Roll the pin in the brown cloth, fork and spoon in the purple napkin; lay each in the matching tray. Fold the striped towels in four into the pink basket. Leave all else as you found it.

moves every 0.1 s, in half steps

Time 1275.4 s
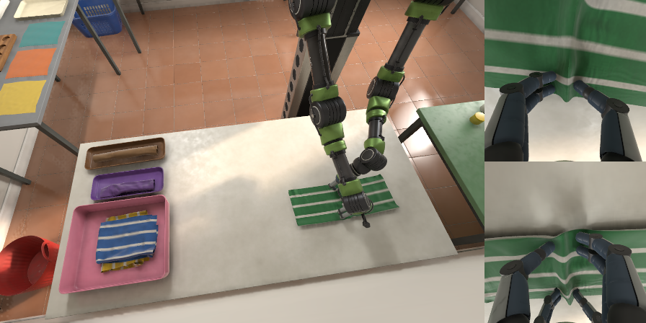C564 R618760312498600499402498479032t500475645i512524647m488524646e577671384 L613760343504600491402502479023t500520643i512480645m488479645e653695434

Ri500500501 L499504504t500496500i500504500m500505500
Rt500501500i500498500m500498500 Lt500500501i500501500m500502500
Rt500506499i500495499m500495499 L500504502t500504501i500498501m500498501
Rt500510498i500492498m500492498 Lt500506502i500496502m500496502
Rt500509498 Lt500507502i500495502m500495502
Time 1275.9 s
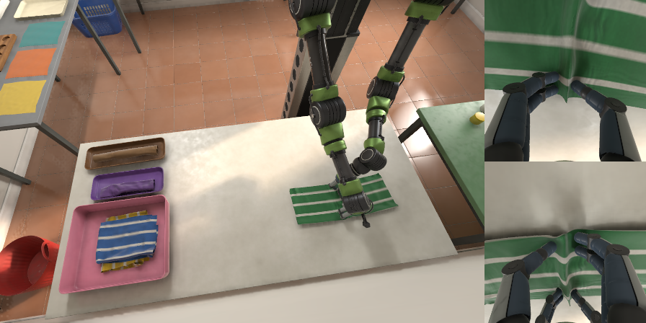C564 R618760312498600499402497479024t500480644i512521646m488521646e577671385 L613760343504600491402502479019t500518643i512482645m488482644e653695434

Rt500508497i500492498m500493498 Li500497501m500496502
R499502504t500503499i500496499m500496499 Lt500504502m500496502
Rt500501500i500498500m500498500 Lt500501501i500502500m500498502
R499502504t500497502i500502501m500501501 L502506502500500498500t500496499i500505499m500501500
Rt500493503i500505502m500504502 Lt500490497i500510498m500506499
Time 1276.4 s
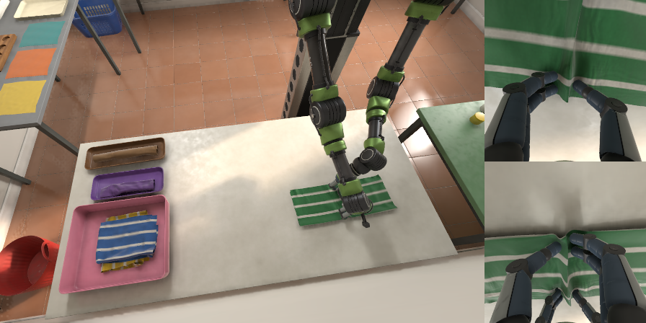C564 R617761312497600499402497479013t500485643i512515645m488516645e577671384 L612760343504600491402502479020t500519644i512481646m488482645e653695434

R499504504500500502500t500492504i500506503m500505503 L502504502t500487495i500511496m500509497
Rt500497501i500502501m500502501 L500504502t500488496i500510497m500509498
Rt500502500i500498500m500498500 Lt500493498
Rt500507498i500494498m500494498 L500504502t500498500i500503500m500503500
R499504506t500508497i500493498m500493498 Lt500500501i500501501m500501501
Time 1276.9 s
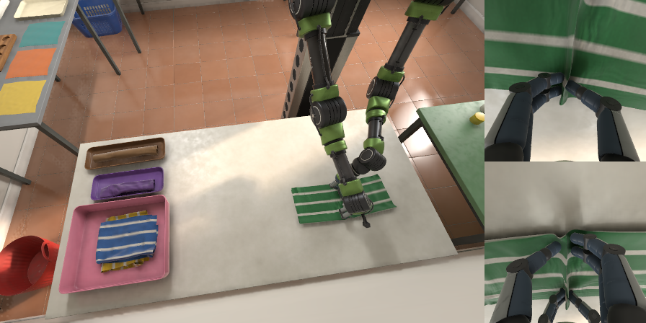C564 R618760312497600499402497479011t500487643i512515645m488515645e578670384 L612760343505599491402503479002t500509641i512490644m488489643e653695434

Rt500510496i500491497m500492497 Lt500501501i500500501m500500501
L500504502500500498500t500502502i500499501m500499502
R499502504t500505499i500495499m500496499 Lt500501501m500500501
R499502504500500502500t500503500i500497500
R499504504t500505499i500495499m500496500 Lt500498500i500502500m500502501
